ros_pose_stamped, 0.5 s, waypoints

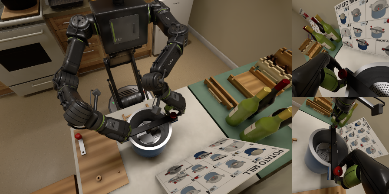R 612 -212 184, 1 1 -100, 48 88 1, 13, tips 14 27 124, 15 66 126, 6 44 63, -10 42 56, -22 42 51. L 614 33 182, 0 0 -100, -49 -87 0, 14, tips 15 -27 124, 15 -67 125, 6 -45 63, -10 -42 57, -22 -41 51. Base. Camera 849 -214 759, -53 24 -81, 41 91 0
right_pose: {position: {x: 0.6119, y: -0.2121, z: 0.1837}, orientation: {x: 0.246, y: 0.969, z: 0.006, w: 0.006}}
right_gripper: {position: 0.0128}
right_thumb: {thumb_x: 0.0141, thumb_y: 0.0272, thumb_z: 0.1243}
right_index: {index_x: 0.0148, index_y: 0.0658, index_z: 0.1255}
right_middle: {middle_x: 0.0062, middle_y: 0.0443, middle_z: 0.0631}
right_ring: {ring_x: -0.0097, ring_y: 0.0421, ring_z: 0.0562}
right_little: {little_x: -0.0218, little_y: 0.0417, little_z: 0.0511}
left_pose: {position: {x: 0.6142, y: 0.0328, z: 0.1821}, orientation: {x: 0.968, y: -0.253, z: -0.001, w: 0.000}}
left_gripper: {position: 0.0135}
left_thumb: {thumb_x: 0.0153, thumb_y: -0.0274, thumb_z: 0.1241}
left_index: {index_x: 0.0149, index_y: -0.0669, index_z: 0.1252}
left_middle: {middle_x: 0.0065, middle_y: -0.0449, middle_z: 0.0627}
left_ring: {ring_x: -0.0103, ring_y: -0.0417, ring_z: 0.0567}
left_little: {little_x: -0.0216, little_y: -0.0412, little_z: 0.0514}
base: {forward: 0.0000, left: 0.0000, turn_left: 0.000}

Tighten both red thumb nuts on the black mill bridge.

right_pose: {position: {x: 0.6113, y: -0.2114, z: 0.1833}, orientation: {x: 0.549, y: 0.836, z: 0.005, w: 0.002}}
right_gripper: {position: 0.0000}
right_thumb: {thumb_x: 0.0166, thumb_y: 0.0417, thumb_z: 0.1204}
right_index: {index_x: 0.0168, index_y: 0.0519, index_z: 0.1216}
right_middle: {middle_x: 0.0060, middle_y: 0.0445, middle_z: 0.0632}
right_ring: {ring_x: -0.0105, ring_y: 0.0419, ring_z: 0.0560}
right_little: {little_x: -0.0215, little_y: 0.0417, little_z: 0.0509}
left_pose: {position: {x: 0.6150, y: 0.0331, z: 0.1819}, orientation: {x: 0.833, y: -0.553, z: -0.003, w: 0.003}}
left_gripper: {position: 0.0000}
left_thumb: {thumb_x: 0.0158, thumb_y: -0.0315, thumb_z: 0.1231}
left_index: {index_x: 0.0160, index_y: -0.0619, index_z: 0.1243}
left_middle: {middle_x: 0.0065, middle_y: -0.0441, middle_z: 0.0650}
left_ring: {ring_x: -0.0104, ring_y: -0.0422, ring_z: 0.0580}
left_little: {little_x: -0.0209, little_y: -0.0403, little_z: 0.0521}
base: {forward: -0.0002, left: -0.0001, turn_left: 0.000}
